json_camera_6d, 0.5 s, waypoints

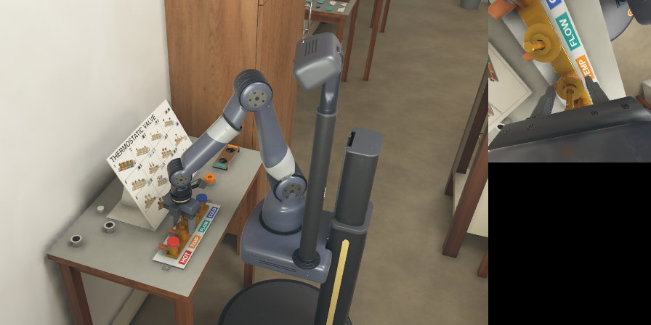R -201 211 1658, -3 81 59, 86 31 -39, 59. Base. Camera 1218, 3 -81 -59
{"arm": {"position": [-0.201, 0.211, 1.658], "rotation": [0.503, -0.498, 0.706, 0.864, 0.314, -0.394], "gripper": 0.059}, "base": [0.000, 0.000, 0.000]}

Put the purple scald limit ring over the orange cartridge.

{"arm": {"position": [-0.201, 0.196, 1.647], "rotation": [0.510, -0.495, 0.703, 0.860, 0.318, -0.400], "gripper": 0.059}, "base": [0.000, 0.000, 0.000]}
